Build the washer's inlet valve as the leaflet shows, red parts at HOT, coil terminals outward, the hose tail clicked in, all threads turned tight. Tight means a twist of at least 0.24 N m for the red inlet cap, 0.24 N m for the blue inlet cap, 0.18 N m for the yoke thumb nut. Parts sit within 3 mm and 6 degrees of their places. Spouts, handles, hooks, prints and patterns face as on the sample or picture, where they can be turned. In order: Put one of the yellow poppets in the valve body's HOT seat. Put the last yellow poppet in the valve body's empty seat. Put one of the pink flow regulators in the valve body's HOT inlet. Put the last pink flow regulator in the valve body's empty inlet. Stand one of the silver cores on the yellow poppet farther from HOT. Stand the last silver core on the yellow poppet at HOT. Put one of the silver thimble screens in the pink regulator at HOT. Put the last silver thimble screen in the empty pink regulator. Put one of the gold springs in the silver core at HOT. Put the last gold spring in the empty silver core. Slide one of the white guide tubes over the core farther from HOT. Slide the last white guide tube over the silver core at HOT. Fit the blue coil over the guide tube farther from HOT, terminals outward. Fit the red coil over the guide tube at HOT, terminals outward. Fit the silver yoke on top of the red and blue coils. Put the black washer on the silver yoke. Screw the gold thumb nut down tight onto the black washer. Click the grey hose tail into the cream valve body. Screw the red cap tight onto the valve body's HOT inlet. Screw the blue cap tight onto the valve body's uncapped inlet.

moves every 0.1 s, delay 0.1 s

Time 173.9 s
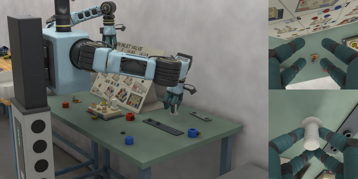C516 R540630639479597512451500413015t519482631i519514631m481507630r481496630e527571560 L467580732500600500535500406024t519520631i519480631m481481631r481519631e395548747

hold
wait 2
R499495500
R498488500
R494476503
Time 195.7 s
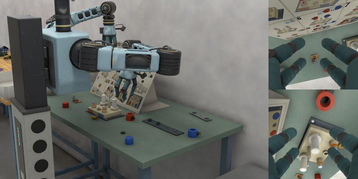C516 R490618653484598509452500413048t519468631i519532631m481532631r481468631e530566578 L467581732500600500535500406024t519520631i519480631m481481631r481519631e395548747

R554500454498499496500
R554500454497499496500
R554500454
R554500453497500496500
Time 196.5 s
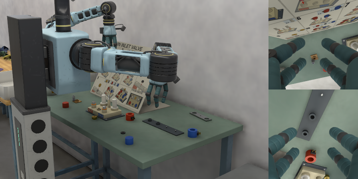C516 R525618624491599505452500412048t519468631i519532631m481532631r481468631e522563545 L467580732500600500535500406024t519520631i519480631m481481631r481519631e395548747

R554500454497499496500
R554501454497500496500
R554504454497500496500
R553510455498500496500
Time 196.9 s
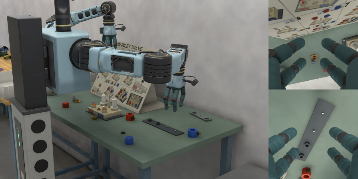C516 R542618610494600503453500412048t519468631i519532631m481532631r481468631e517562537 L467580732500600500535500406024t519520631i519480631m481481631r481519631e395548747

R549517458498500496500
R540527466498500496500
R528533475
R516531485
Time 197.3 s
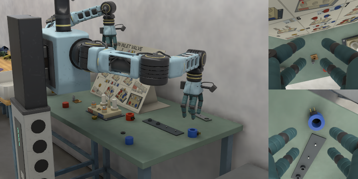C516 R558622597498600501453500412048t519468631i519532631m481532631r481468631e514563534 L467580732500600500535500406024t519520631i519480631m481481631r481519631e395548747

R507525492
R503515497
hold
R499502500500500499500
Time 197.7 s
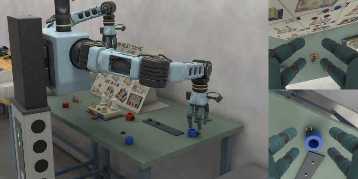C516 R562631593499600500453500412048t519468631i519532631m481532631r481468631e514565534 L467580732500600500535500406024t519520631i519480631m481481631r481519631e395548747

hold
hold
hold
hold
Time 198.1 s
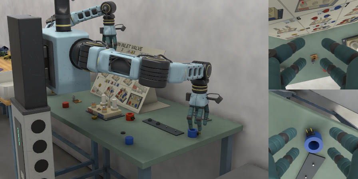C516 R562632593500600500453500412048t519468631i519532631m481532631r481468631e514565534 L467580732500600500535500406024t519520631i519480631m481481631r481519631e395548747

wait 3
R498501500500504500500
R497504499500507500500
R497508499500508500500
R497511499500506500500
R498514499
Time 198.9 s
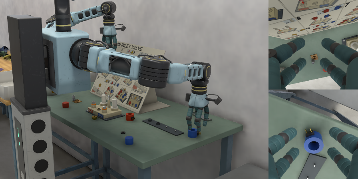C516 R562633593500600500448500414048t519468631i519532631m481532631r481468631e514565534 L467580732500600500535500406024t519520631i519480631m481481631r481519631e395548747

R499514499
R499512500
R499508500
R499505500
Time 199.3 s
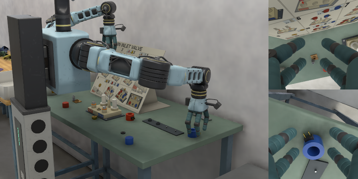C516 R561637593500600500446500416048t519468631i519532631m481532631r481468631e514566535 L467580732500600500535500406024t519520631i519480631m481481631r481519631e395548747

hold
hold
hold
hold
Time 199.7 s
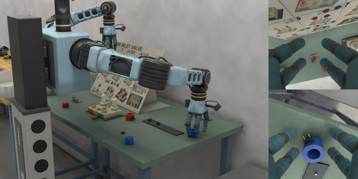C516 R561639593500600500446500416048t519468631i519532631m481532631r481468631e514567535 L467580732500600500535500406024t519520631i519480631m481481631r481519631e395548747

Rt500505500i500495500m500495500r500505500
R499500500
Rt500505500i500495500r500505500
Rt500505500i500494500m500495500r500505500
R499500499t500505500i500494500m500495500r500505500
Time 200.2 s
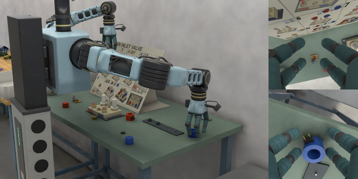C516 R561639593500600500446500416039t519473631i519528631m481528631r481473631e514567535 L467580732500600500535500406024t519520631i519480631m481481631r481519631e395548747

Rt500505500i500494500r500505500
Rt500505500i500494500m500495500r500505500
Rt500505500i500494500m500501500r500501500
Rt500505500i500494500m500501500
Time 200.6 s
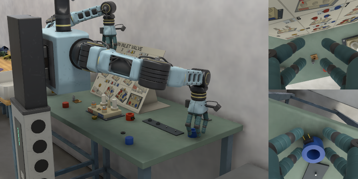C516 R561639593500600500446500416026t519479631i519521631m481524631r481476632e514567535 L467580732500600500535500406024t519520631i519480631m481481631r481519631e395548747

Rt500505500i500494500
Rt500505500i500494500
Rt500505500i500494500
Rt500505500i500494500
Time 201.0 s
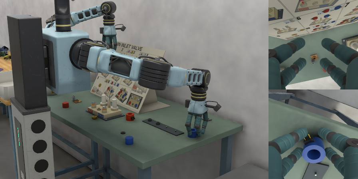C516 R561639593500600500446500416013t519485631i519514631m481526631r481476632e514567535 L467580732500600500535500406024t519520631i519480631m481481631r481519631e395548747

Rt500505500i500494500
Rt500505500i500494500
Rt500505500i500494500
Rt500505500
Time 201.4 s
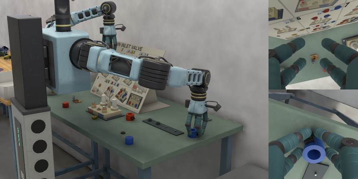C516 R561639593500600500446500416001t519491631i519508632m481526631r481476631e514567535 L467580732500600500535500406024t519520631i519480631m481481631r481519631e395548747

Rt500501499i500498499m500498499r500503499
Rt500503498i500494496m500492498r500508498
Rm500493498
R499498500t500504498i500494496m500492498
